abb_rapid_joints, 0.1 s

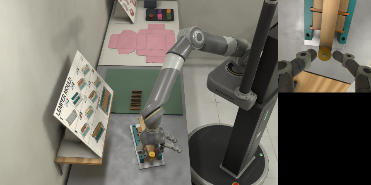R joints -65 57 41 73 -59 75 -152, 91 673 99, 0 0 -100, -51 -86 0, 33, tips 0 -29 176, 30 124 157, 0 27 178, -30 124 157. Torso joints 710. Base. Camera -472 1307 1269, 52 -52 -68, -72 -70 -2
MoveAbsJ [-64.5,56.9,40.6,72.6,-58.5,75.3,-152.0], vmax, fine, tool0;
g_MoveTo 33.1;
Set_thumb [0.0,-29.1,176.2];
Set_index [30.3,124.2,156.9];
Set_middle [0.0,27.3,178.3];
Set_ring [-30.3,124.3,156.9];
Set_torso [709.6];
Set_base [0.0,0.0,0.0];

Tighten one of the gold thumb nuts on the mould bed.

MoveAbsJ [-65.8,55.9,37.8,72.6,-55.4,74.2,-131.6], vmax, fine, tool0;
g_MoveTo 24.2;
Set_thumb [0.0,-24.1,176.2];
Set_index [30.3,123.6,157.6];
Set_middle [0.0,22.3,178.3];
Set_ring [-30.3,123.9,157.4];
Set_base [0.2,0.1,0.0];
